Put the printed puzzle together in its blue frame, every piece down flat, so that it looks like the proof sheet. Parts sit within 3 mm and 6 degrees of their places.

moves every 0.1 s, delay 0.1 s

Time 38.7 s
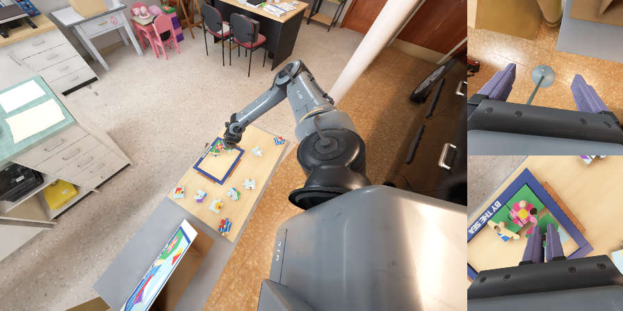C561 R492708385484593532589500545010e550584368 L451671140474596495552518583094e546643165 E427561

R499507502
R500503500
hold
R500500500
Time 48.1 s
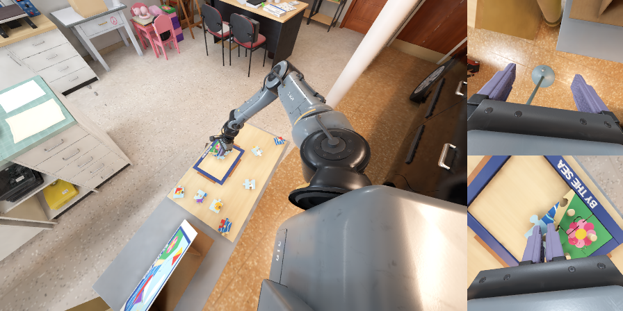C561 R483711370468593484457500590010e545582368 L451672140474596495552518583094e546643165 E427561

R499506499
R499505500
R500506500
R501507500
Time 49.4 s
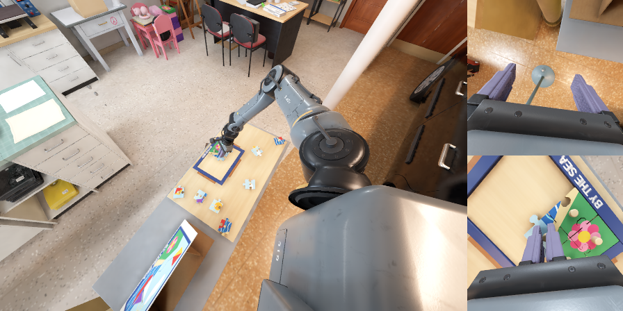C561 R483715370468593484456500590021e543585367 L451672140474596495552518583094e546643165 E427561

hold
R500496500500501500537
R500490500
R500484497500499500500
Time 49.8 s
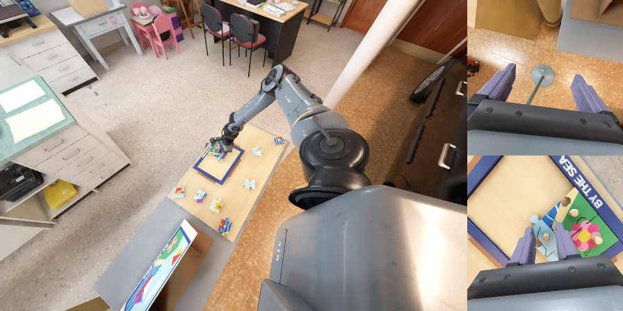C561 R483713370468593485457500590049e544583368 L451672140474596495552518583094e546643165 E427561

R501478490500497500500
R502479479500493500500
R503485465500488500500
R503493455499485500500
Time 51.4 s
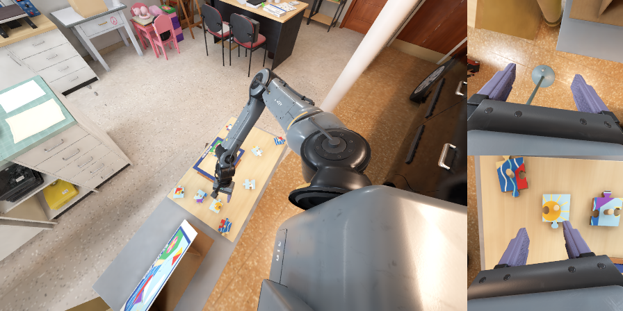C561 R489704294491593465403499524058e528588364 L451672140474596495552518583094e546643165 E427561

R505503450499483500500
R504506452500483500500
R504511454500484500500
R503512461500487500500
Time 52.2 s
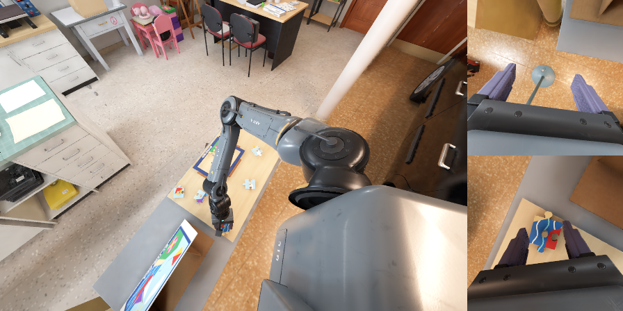C561 R492710266504593464401499489058e505599349 L451672140474596495552518583094e546643166 E427561

hold
hold
R502506500500500499466
R504513499
R503514499
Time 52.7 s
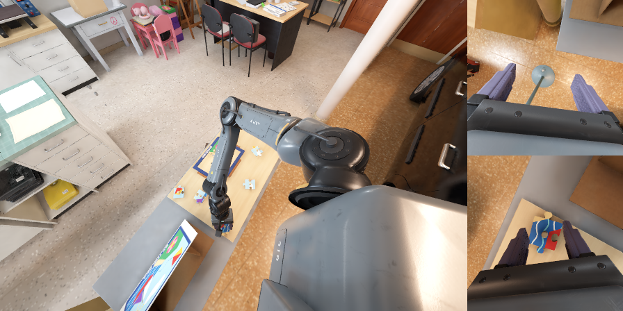C561 R492712266504593464401500489058e505601348 L451672140474596495552518584094e546643166 E427561

R501511500
R500506501
R500502500
hold
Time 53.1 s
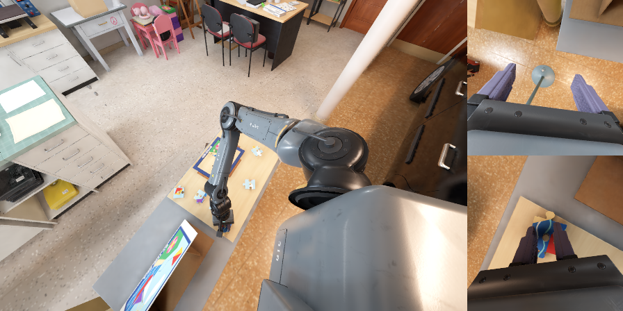C561 R493716266504593464401500489024e505603347 L451672140474596495552518583094e546643166 E427561

R500500500500500500476
hold
hold
hold
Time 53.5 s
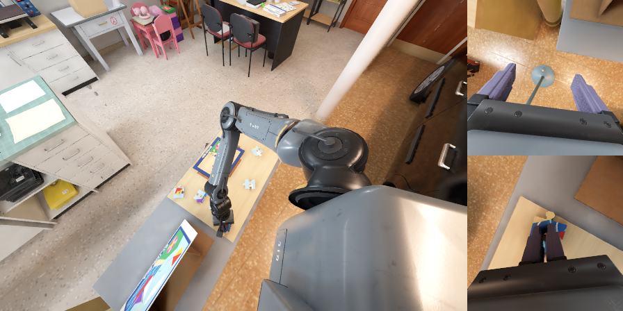C561 R493716266504593464401500489010e505603347 L451672140474596495552518583094e546643166 E427561

R500499500
R500493500
R499486500
R499479502500502500500
R498475506500505500500
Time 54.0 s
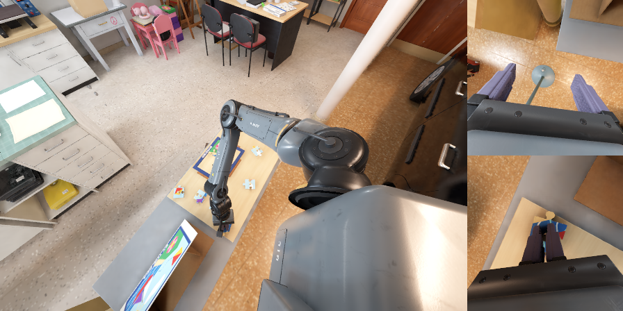C561 R492712266504593464401500490010e506599349 L451672140474596495552518583094e546643166 E427561

R497480511499511500500
R495487515499515500500
R494494517500517500500
R493498519500518500500
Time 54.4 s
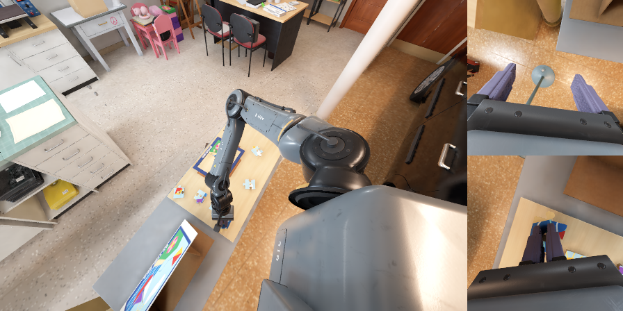C561 R491704271497593463400500507010e513595356 L451672140474596495552518583094e546643166 E427561

R494500519500518500500
R493500520500518500500e516495509
R493500519500519500500
R493500519500519501500
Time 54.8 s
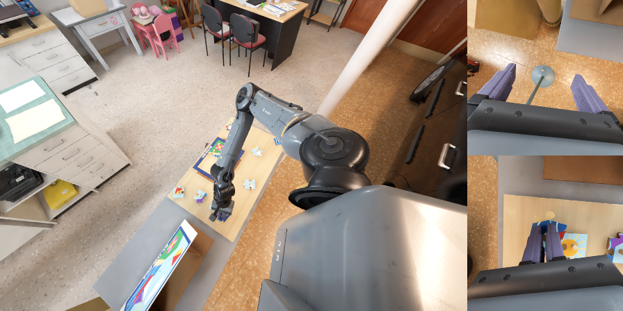C561 R487704279488593465406500535010e521593360 L451672140474596495552518583094e546643165 E427561

R494500520500518501500
R494500520500518500500
R493500520500518500500
R493500519500518500500
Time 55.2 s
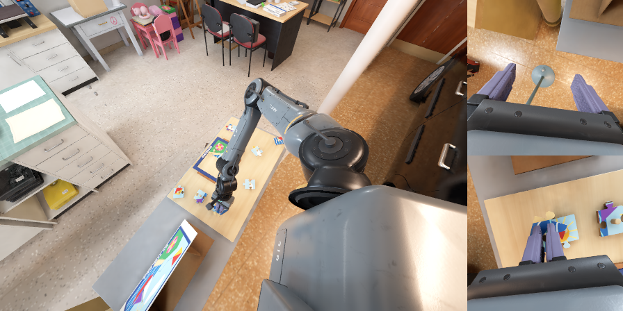C561 R485704288478593470420500560010e529592363 L451672140474596495552518583094e546643165 E427561

R494500519500519500500
R494500520500519500500
R494500520500518500500
R494500520501518500500
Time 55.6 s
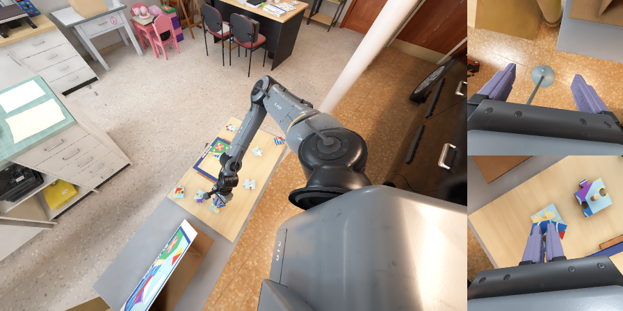C561 R482704297471593477440501580010e534591364 L451672140474596495552518583094e546643166 E427561

R494500520501518501500
R494500521500518501500
R495500521500518500500
R494500521500519500500e502497501
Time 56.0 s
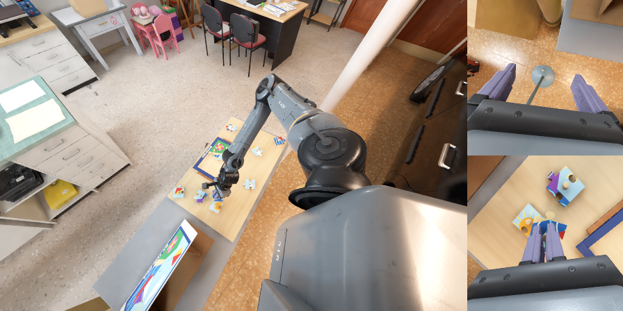C561 R479704306465593487464500593010e538591365 L451672140474596495552518583094e546643166 E427561

R494500520500519500500
R494500520500518500500
R495500519500518500500
R495500520500518500500
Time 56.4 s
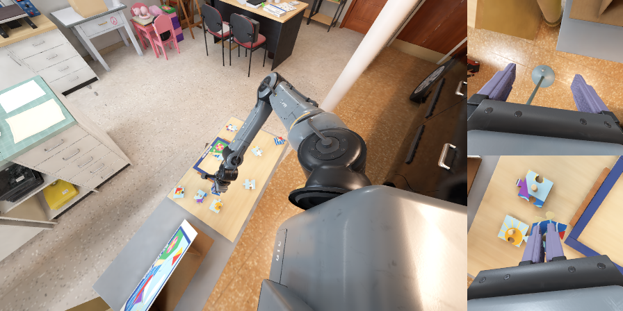C561 R477704315463593497492500600010e539590366 L451672140474596495552518583094e546643166 E427561

R495500520500518500500
R495499521500519500500
R495500520500519500500
R495500521501518500500
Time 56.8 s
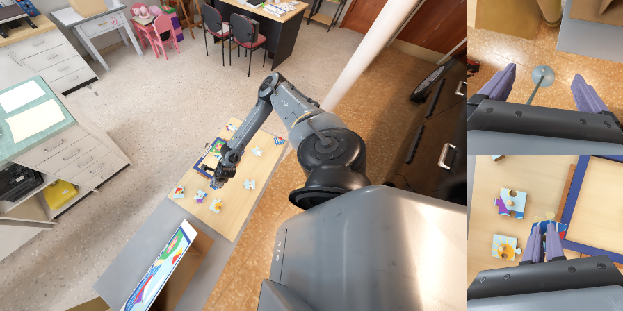C561 R475704324464593507520501598010e539590366 L451672140474596495552518583094e546643166 E427561

R495500520501518500500
R495500520500518500500
R495500520500518500500
R496500520500518500500
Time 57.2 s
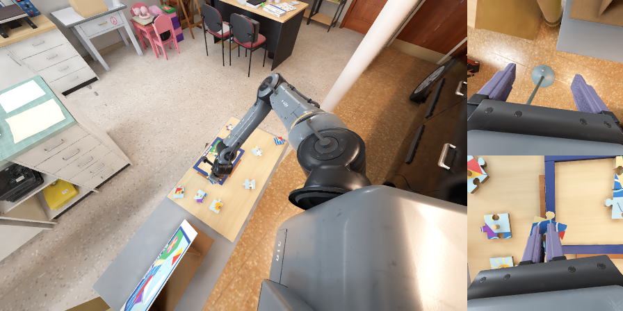C561 R473704333467593517546500589010e538591365 L451672140474596495552518583094e546643166 E427561

R496500520500519500500
R496500519500519500500e490501498
R495499520500518500500
R495499520500518500500
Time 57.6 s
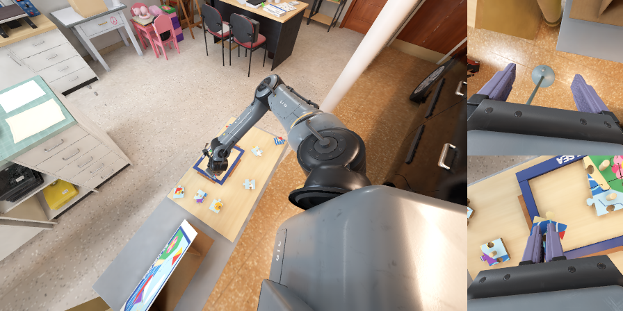C561 R471704341473593525569500572010e535591365 L451672140474596495552518583094e546643165 E427561

R497500519500518499500
R496500519500518500500
R496500520501519500500
R496500520501519500500
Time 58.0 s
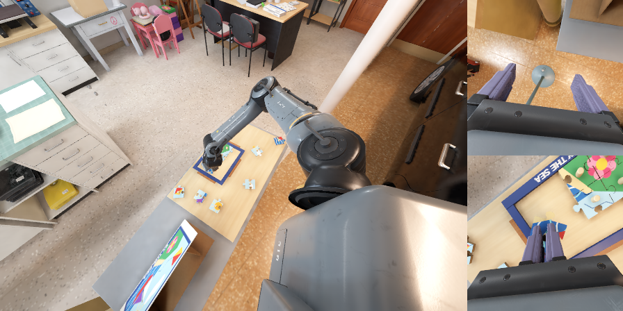C561 R469704350481593532587500550010e532593363 L451672140474596495552518583094e546643165 E427561

R496500519500518500500
R496500519500518500500
R496500520500518500500
R496500519500518500500
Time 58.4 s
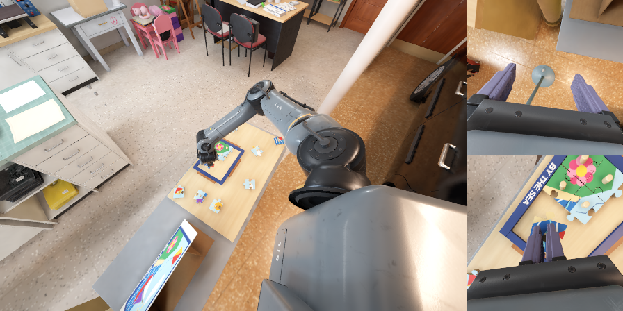C561 R467704359491593536597500524010e528595361 L451672140474596495552518583094e546643165 E427561

R496502518500518500500
R497505518500518500500
R497510514500514500500
R498514510500510500500
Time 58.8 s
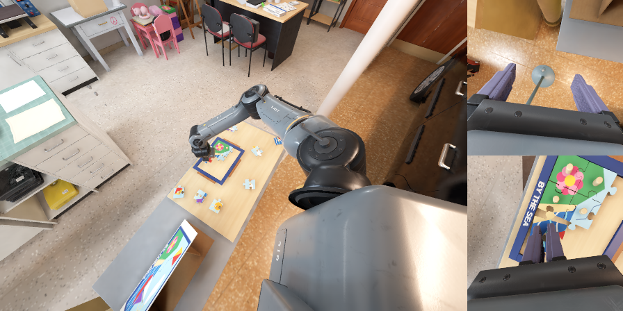C561 R466705367501593537600500497010e523598359 L451672140474596495552518583094e546643165 E427561

R499514506500506500500
R500510502
R500505501
hold
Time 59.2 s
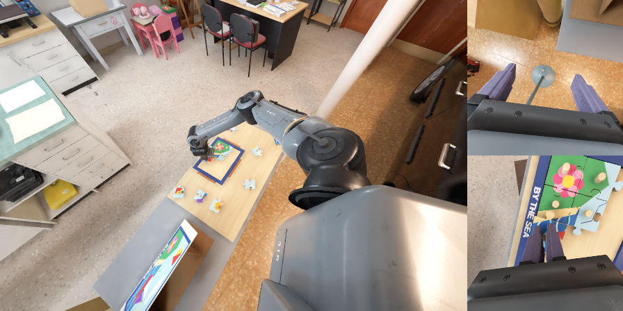C561 R465711369504593536599500489010e521601357 L451672140474596495552518583094e546643165 E427561

hold
hold
R500503499500499500500
R500506499
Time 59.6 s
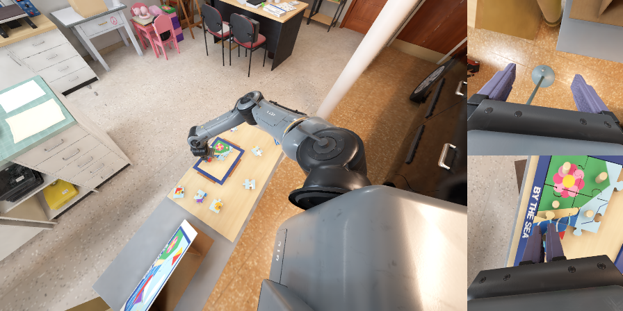C561 R465711369503593537600500490010e521601356 L451672140474596495552518583094e546643165 E427561

R500506499
R500505500
R500506501
R500507500
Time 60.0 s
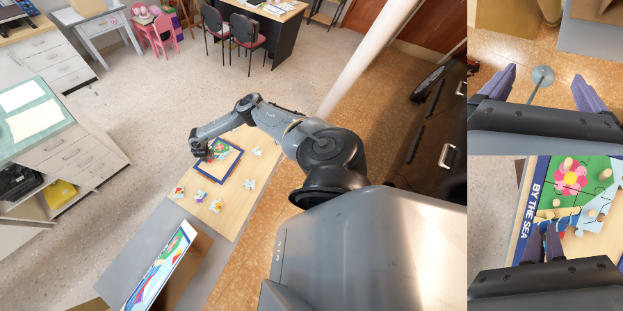C561 R465714369503593537600500490010e520602355 L451672140474596495552518583094e546643165 E427561

hold
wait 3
R500500500500500500511
hold
hold
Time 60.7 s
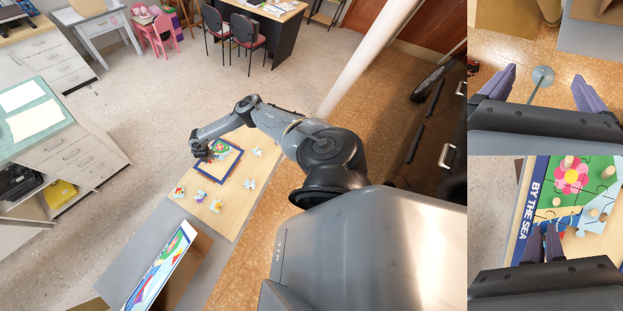C561 R465715369503593536600500490010e520603355 L451672140474596495552518583094e546643165 E427561

hold
hold
hold
R500497500500500500537
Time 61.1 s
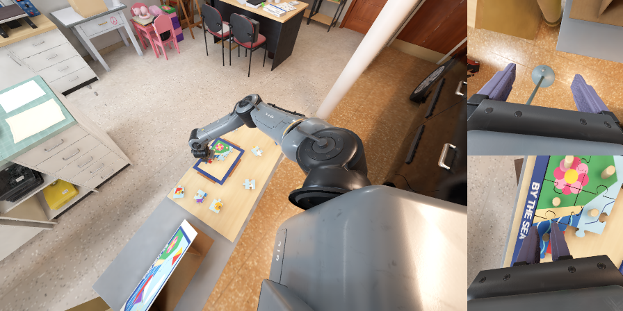C561 R465715369503593537600500490021e520603355 L451672140474596495552518583094e546643165 E427561

R500491500e499494503
R501483503500499500500e503489507
R504478509500497500500e510485511
R511479519501494499500
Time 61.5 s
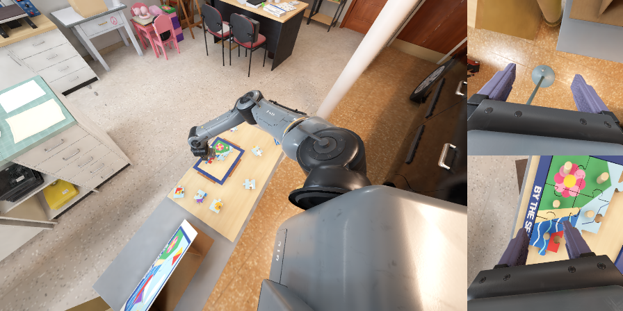C561 R466708370502593537600500492058e522598358 L451672140474596495552518583094e546643166 E427561

R518485530501491499500
R521491537501488500500
R523496541502486500500
R524499542502486500500
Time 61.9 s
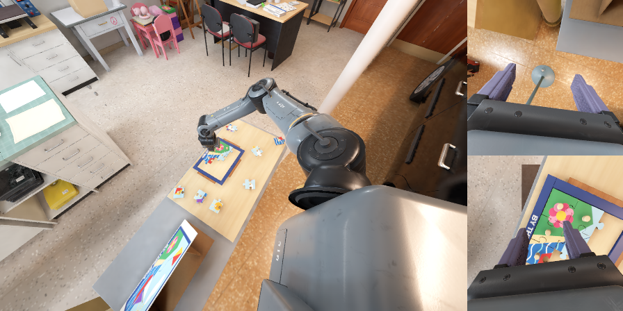C561 R474704386497592539600499510058e534591364 L451672140474596495552518584094e546643166 E427561

R524500542501486501500
R524500543502486501500
R525500543502486501500
R524501542502486501500
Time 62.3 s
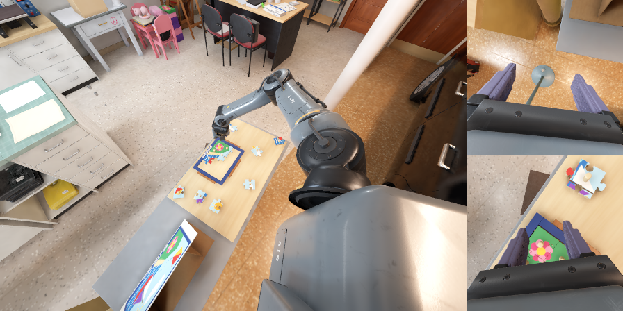C561 R485704404488591539595500531058e546586367 L451672140474596495552518583094e546643166 E427561

R524502542502486501500
R523506541501486501500
R523510539501487501500
R519511531502489501500
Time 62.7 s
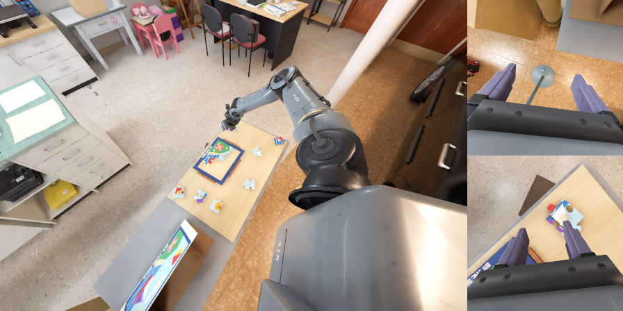C561 R495707423479590538587500550058e550587367 L451672140474596495552518583094e546643166 E427561

R512509521501492501500
R506506512501496500500
R502503504
R500501500500500500500
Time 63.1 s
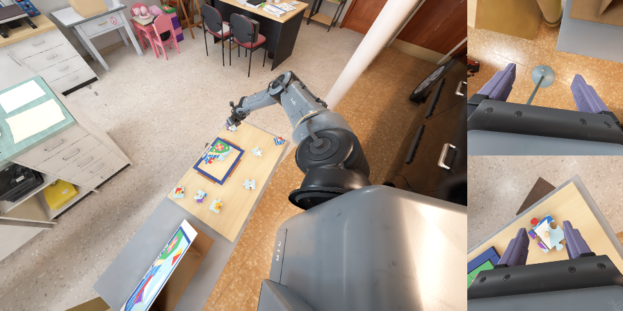C561 R499710429475589537583499556058e549590366 L451672140474596495552518583094e546643166 E427561

hold
hold
R499507501500500500466
R499515501
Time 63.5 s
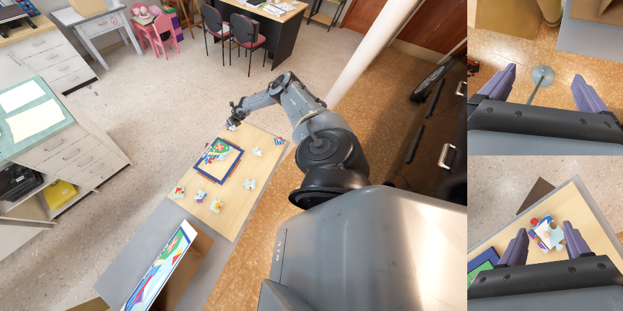C561 R499711429475590537583500556058e548591366 L451672140474596495552518583094e546643166 E427561

R499516499
R500511500
R500505501
hold
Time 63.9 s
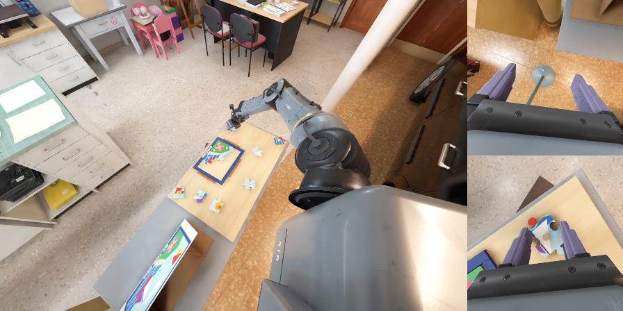C561 R499716429475590537583500556035e545595364 L451672140474596495552518583094e546643166 E427561

hold
R500500499500500501476
hold
R501500500500500500500
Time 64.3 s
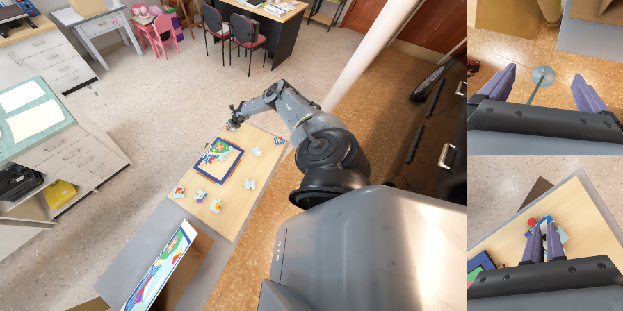C561 R499716429474589537583500556010e546595364 L451672140474596495552518583094e546643166 E427561

hold
R500499500
R499493500
R499486500
R499479495
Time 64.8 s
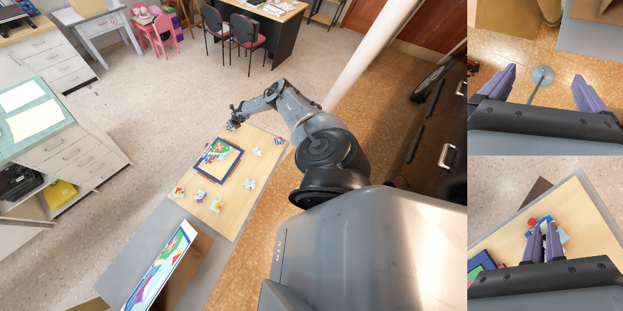C561 R499714429475589537583500556010e548593365 L451672140474596495552518583094e546643166 E427561

R496475487500501500500
R491479475500502500500
R487487464500502500500e509482504
R486495457500502500500
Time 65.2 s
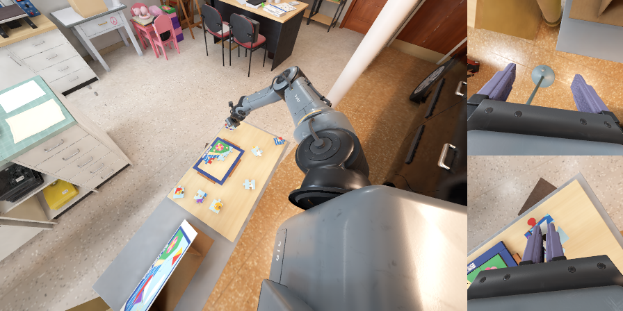C561 R496704421475589538584500555010e554583368 L451672140474596495552518584094e546643166 E427561

R485499455499502500500
R486501454499502500500
R485500453500503500500
R484500454500503500500
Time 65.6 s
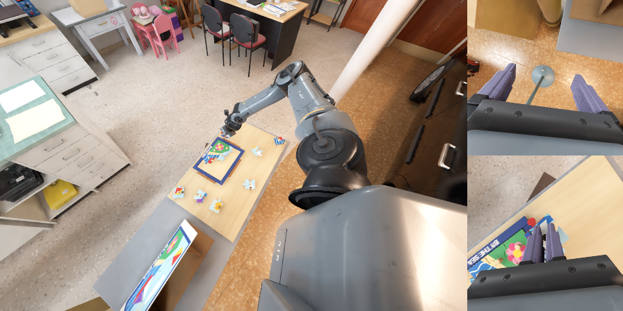C561 R490703401476589538585500552010e554582368 L451672140474596495552518583094e546643166 E427561

R484501455500502500500
R485501454500502500500
R485501454500503500500
R485503455e479510497
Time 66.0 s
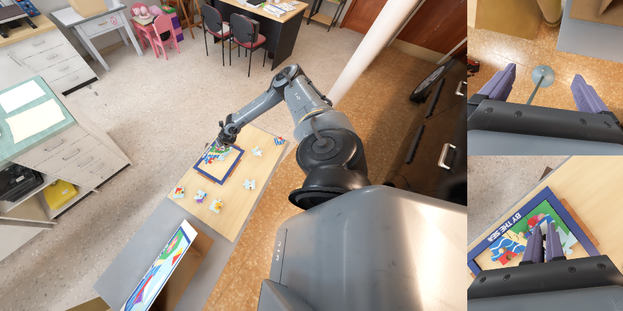C561 R483704381478589540587500549010e549586367 L451672140474596495552518583094e546643165 E427561

R485506457500502500500e475513495
R487510465500502500500e479516494
R492514474499502499500
R496513486
